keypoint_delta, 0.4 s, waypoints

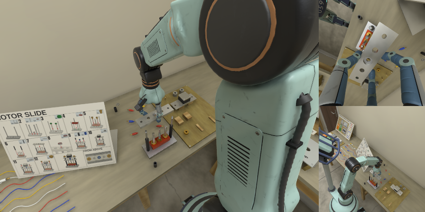R -24 491 403, 4 100 -5, -55 6 84, 51, tips 0 -36 155, 28 16 146, -28 17 146. Base. Camera 696, 0 74 67, 100 0 0

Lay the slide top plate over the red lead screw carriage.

R517511477495500507510501483t500515497i496490497m504491499 B500500500
